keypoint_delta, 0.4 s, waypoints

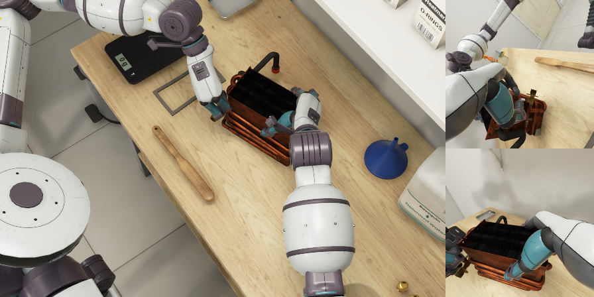R 108 1307 723, -43 83 36, 59 -4 80, 113, tips 27 -5 154, 33 132 153, 7 125 155. L -44 1312 768, 37 92 9, -22 0 98, 6, tips 24 -39 133, 26 -77 135, 9 -54 93. Camera 1464, -3 90 44, 100 3 0

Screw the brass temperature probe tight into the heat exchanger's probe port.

R503527505501491504482504482t496530503i496475506m499490501 L504510502497501503499501494t500500500i500500500m500500500
